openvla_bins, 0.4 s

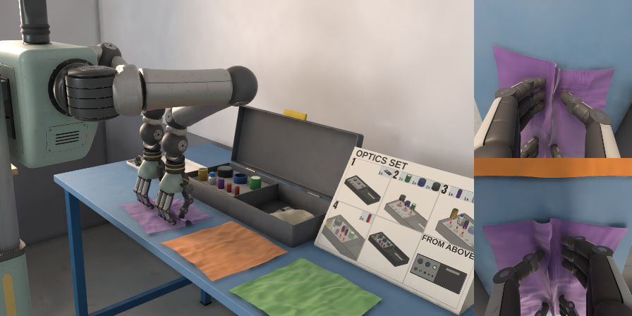R -190 179 1512, -3 95 30, -76 17 -63, 26, tips 0 -23 145, 23 21 146, 0 21 146, -23 21 146. L -276 142 1621, -3 96 29, 76 -17 63, 22, tips 0 21 145, 23 -20 147, 0 -20 147, -23 -20 147. Base. Camera 647, 2 -95 -30

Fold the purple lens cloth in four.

129 128 129 128 128 128 16 128 137 125 128 123 127 128 123 127 128 122 127 128 128 128 128 128 128 7 128 118 125 128 133 126 128 134 127 128 134 126 128 128 128
